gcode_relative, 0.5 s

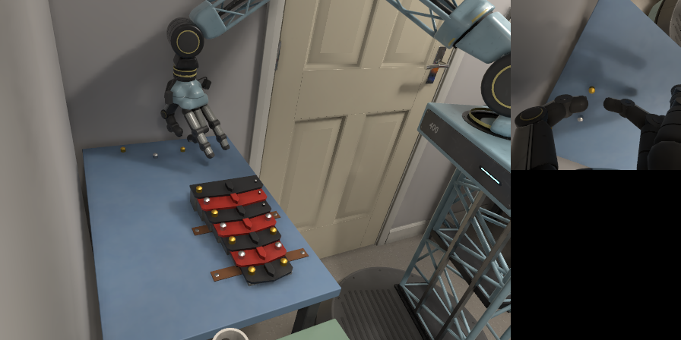R 767 -272 49, -1 0 -100, -73 69 1, 24, tips 0 -25 157, 30 124 157, 0 22 160, -30 122 159. Camera 743 665 555, -17 -83 -54, -99 13 11

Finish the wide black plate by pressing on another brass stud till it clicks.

G91 G1 X2.8 Y-4.9 Z-9.8 A0.3 B0.1 C-1.2 S24.2
